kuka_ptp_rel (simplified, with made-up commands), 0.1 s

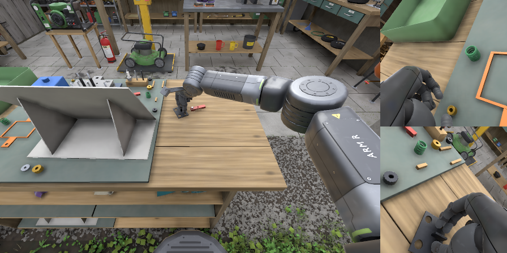R joints 93 9 -102 65 69 -49 45, 630 36 21, 0 0 -100, 93 38 0, 20, tips 15 30 124, 24 64 125, 7 64 125, -10 40 65, -22 39 59. L joints 96 82 -106 56 78 -47 33, 431 768 31, 0 0 -100, -64 -77 0, 14, tips 17 -27 107, 18 -67 107, 6 -43 75, -10 -40 66, -21 -39 60. Torso joints 273. Base. Head 0 45. Camera 101 4 491, 66 0 -75, 0 -100 0

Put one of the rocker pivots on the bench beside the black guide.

R: GRIP(20.0)
L: PTP_REL {A1 -1.06, A2 -0.27, A3 -0.23, A4 -0.31, A5 0.44, A6 1.08, A7 0.30}
L: GRIP(14.1)
